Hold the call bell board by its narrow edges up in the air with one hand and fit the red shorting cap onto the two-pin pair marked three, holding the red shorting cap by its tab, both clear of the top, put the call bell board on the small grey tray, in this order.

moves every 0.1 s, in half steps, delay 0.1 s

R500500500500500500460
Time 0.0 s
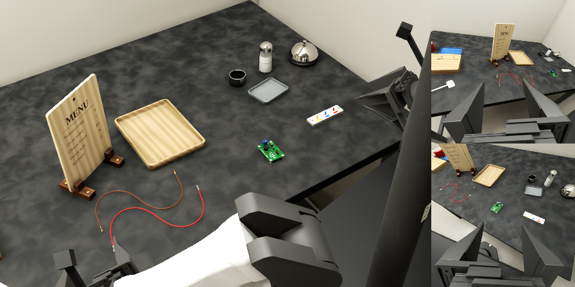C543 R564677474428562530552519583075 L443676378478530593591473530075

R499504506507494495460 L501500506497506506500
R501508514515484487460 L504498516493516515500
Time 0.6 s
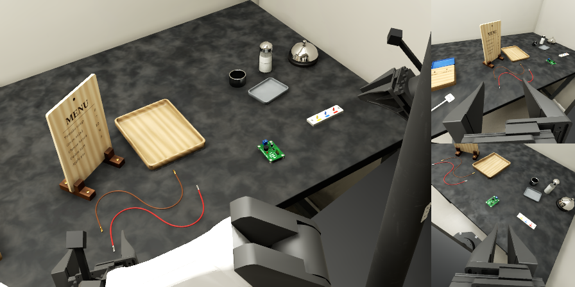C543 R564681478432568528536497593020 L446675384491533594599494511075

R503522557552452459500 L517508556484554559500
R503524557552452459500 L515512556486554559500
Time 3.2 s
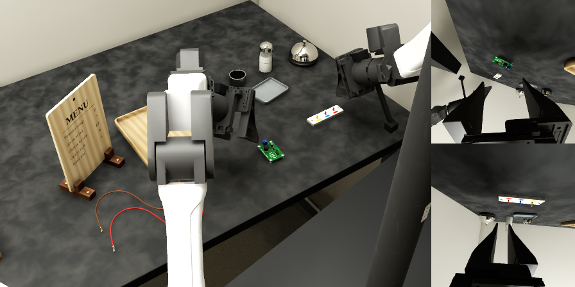C543 R564712517457559568415500447020 L510704474565562544427533561075

L553546539532552523500
L536546523529542517500
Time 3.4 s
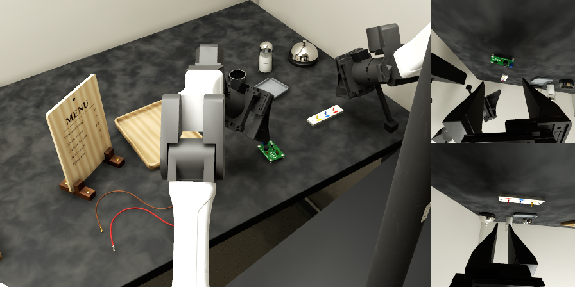C543 R564712517457559568415500447020 L516707480567563540438517577075

L524544506519532512500
L513542495511522509500
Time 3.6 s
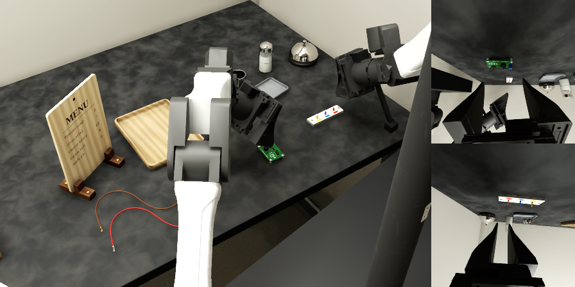C543 R564712517457559568415500447020 L519711482568563537448506585075

L507536493506514505500
L505526492
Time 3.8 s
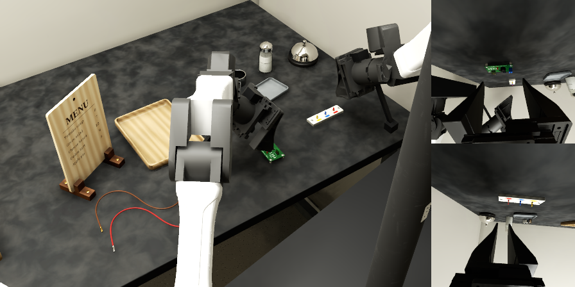C543 R564712517457559568415500447020 L520713482569563536453501588075

L505520494498504500500
hold
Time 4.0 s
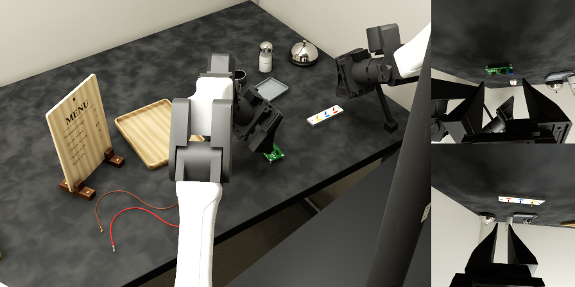C543 R564712517457559568415500447020 L520714482569563536454500589075

hold
R496512502 L509508495500502496500
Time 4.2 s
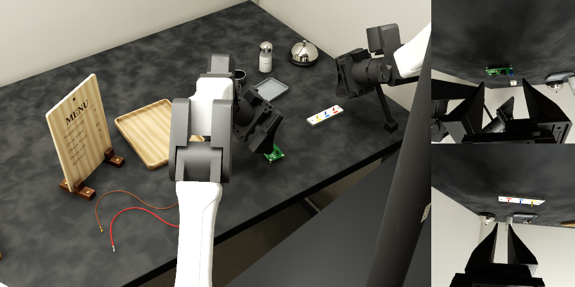C543 R564712517457559568415500447020 L520714482569563535455500589075

R489524509498498498500 L513500495505502492500
R485536511496498498500 L515504491507502491500
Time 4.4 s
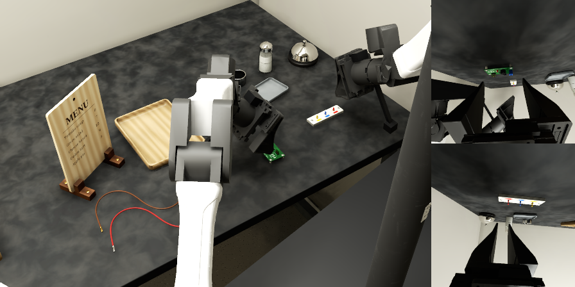C543 R564713518457559568415501447020 L520715482570562536455499589075

R483542512496498498500 L515506489507500493500
R485538511498498500500 L513510493505500494500
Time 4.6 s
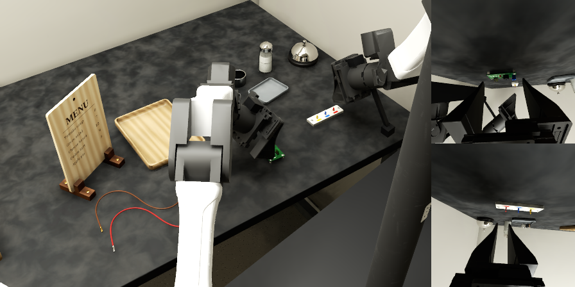C543 R563718518457562566416500446020 L521718480571560536455500589075

R491532505498500500500 L510516497502502496500
R496526502 L508514501502502496500
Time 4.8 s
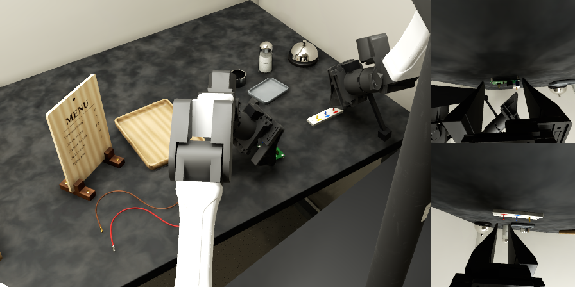C543 R562722518457563565416500445020 L521721479572560536454501589075

R498522500500500500500 L508516501
R500518496 L509522495
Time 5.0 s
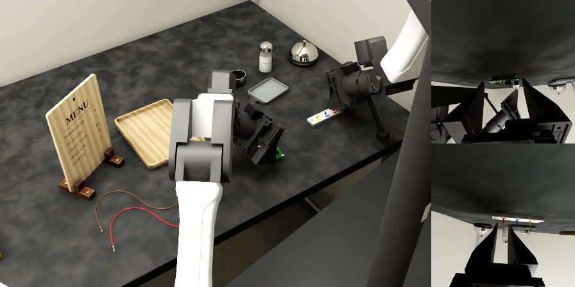C543 R561723519457562565416500445020 L522721480572558537454499589075

hold
hold
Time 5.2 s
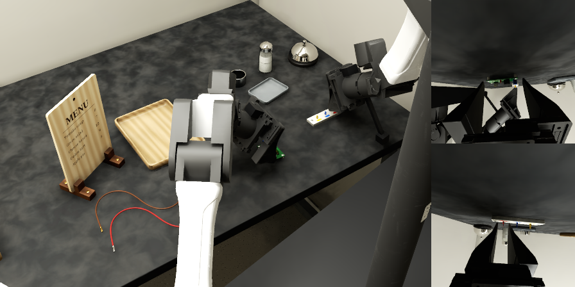C543 R561725519457563565416500445020 L522721481572558538455498589075

hold
R500496500502498498500 L505518494496500500500
R502488502504498498500 L504514502
R502486502 L506514503
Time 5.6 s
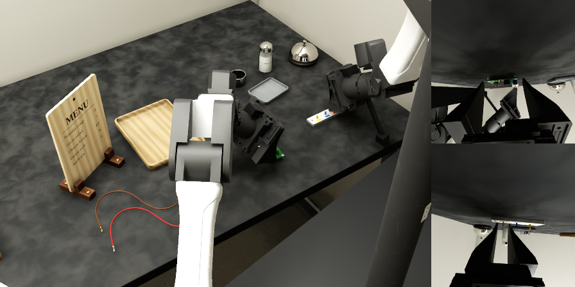C543 R561725519457563565416500445020 L522720481572558538454498589075

R500490500 L508514503
R500498498
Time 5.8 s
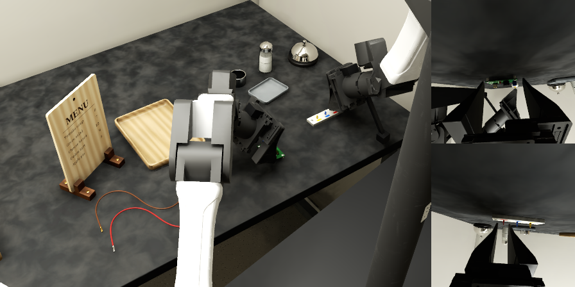C543 R562723519457562566417501445020 L522721481572558538454499589075

R500502498
R500502498500500500500 L504504500
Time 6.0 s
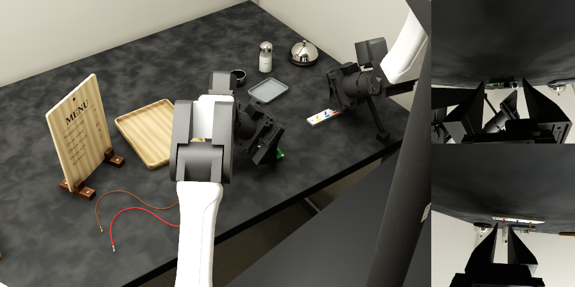C543 R561723519457562566417501445020 L522722481572558537454499589075

hold
hold
R500504496498500500500
R501504494
R503504494
hold
R500504496
R500502496
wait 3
R501504494498500500500
R503506492496500500500
hold
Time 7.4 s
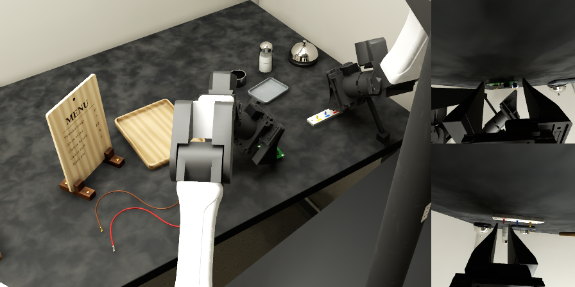C543 R561723519457562566417501445020 L522722481572558537454499589075

hold
R500504496
R500502498
R500502498500500500500
hold
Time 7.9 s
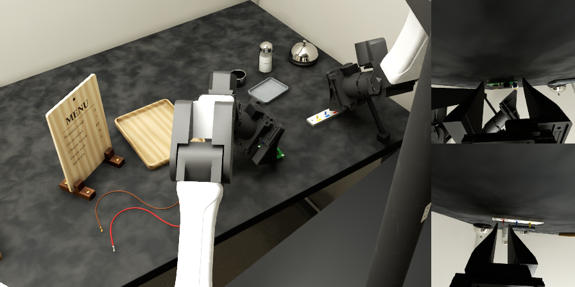C543 R561724519457562565417501445020 L522722481572558537454499589075

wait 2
R502506496498500500496 L504504500500500500460
R503510494496500500480 L502502498500500500460
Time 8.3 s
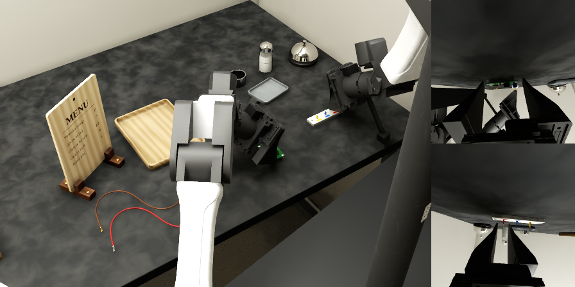C543 R562723519457562566417501445020 L522722481572558537454499589075

L502502498500500500460
L504502496498500500490
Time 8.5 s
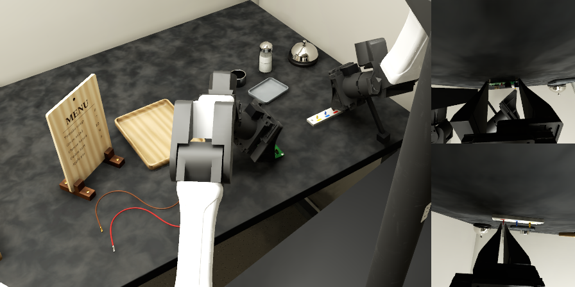C543 R562724519457562565417501445001 L522722482572558538454499589059

L502502498498500500490
L502502498500500500490
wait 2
L502502496498500500500
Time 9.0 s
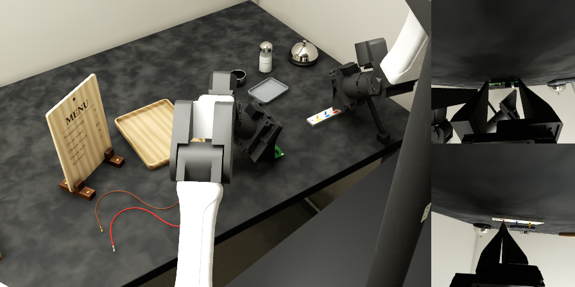C543 R562724519457562565417501445000 L522722482572558538454499589059

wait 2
R500494500500500500500 L502486500502500500500
R500480502 L502470504504500500500
R504466504502498502500 L504462504
